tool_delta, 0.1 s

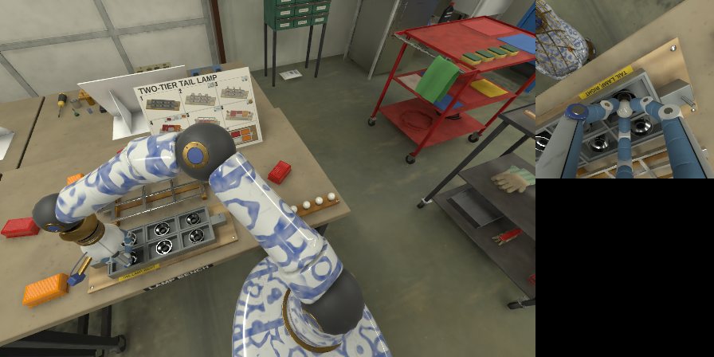R -403 637 216, -1 100 0, -78 0 62, 18, tips 0 -17 146, 15 8 146, -15 8 145. Base. Camera 1547, 0 79 61, 100 0 0

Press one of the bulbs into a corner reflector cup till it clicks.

R500500498500500500501t500499500i501500500m499500500 B500500500
